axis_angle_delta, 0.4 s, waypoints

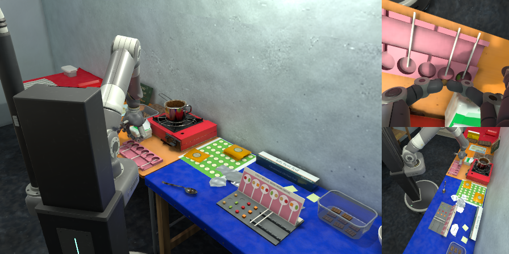R 639 102 53, 2 6 -100, 42 90 7, 6, tips 0 -17 158, 30 113 166, 0 12 160, -30 113 166. Base. Camera -798 -481 917, 87 17 -46, 18 -98 -1

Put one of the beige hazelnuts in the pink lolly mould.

position: 0.9 1.3 -0.8; rotation: 0.40 -0.84 -0.37 0.7; gripper: 0.0; thumb: 0.0 0.2 -0.1; index: 0.0 0.1 0.0; middle: 0.0 -0.3 -0.2; ring: 0.0 0.0 0.0
base: 0.0 0.0 0.0
